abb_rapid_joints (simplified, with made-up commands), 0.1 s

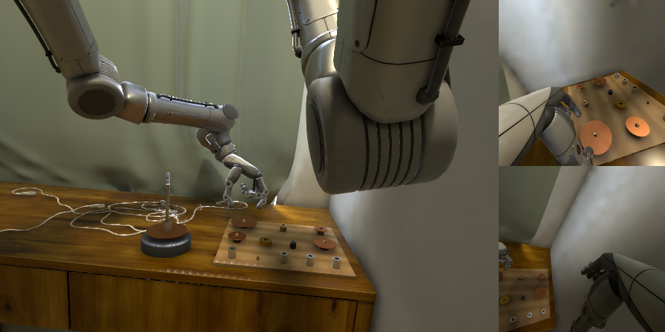R joints 34 -9 -33 113 -15 -115 35, 562 14 370, 0 0 -100, 100 0 0, 104, tips 9 -10 133, 25 112 135, 7 113 135, -11 113 131. L joints 27 34 -20 66 80 -68 -38, 619 306 63, -27 -26 -93, -71 71 1, 39, tips 13 -12 129, 16 -89 130, 6 -47 80, -11 -44 71. Torso joints 888. Camera 26 -244 323, 72 67 -18, 68 -73 7
T_ROB_R: MoveAbsJ [33.6,-9.3,-32.6,113.2,-14.8,-115.5,35.4], v10, fine, tool0;
T_ROB_R: g_MoveTo 103.7;
T_ROB_R: Set_thumb [8.8,-9.9,133.1];
T_ROB_R: Set_index [24.9,112.2,134.9];
T_ROB_R: Set_middle [6.5,112.7,135.3];
T_ROB_R: Set_ring [-11.4,113.1,131.4];
T_ROB_L: MoveAbsJ [27.0,34.0,-20.2,66.1,80.0,-67.5,-38.2], v10, fine, tool0;
T_ROB_L: g_MoveTo 39.3;
T_ROB_L: Set_thumb [12.8,-12.4,128.7];
T_ROB_L: Set_index [16.4,-88.8,130.0];
T_ROB_L: Set_middle [6.5,-47.0,80.3];
T_ROB_L: Set_ring [-10.9,-43.5,71.2];
Set_torso [887.6];

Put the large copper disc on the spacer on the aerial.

T_ROB_L: MoveAbsJ [24.9,33.5,-20.6,68.4,78.9,-66.3,-37.1], v150, fine, tool0;
T_ROB_L: g_MoveTo 39.5;
T_ROB_L: Set_thumb [13.3,-12.1,128.7];
T_ROB_L: Set_middle [6.5,-47.0,80.7];
T_ROB_L: Set_ring [-10.6,-43.4,71.5];
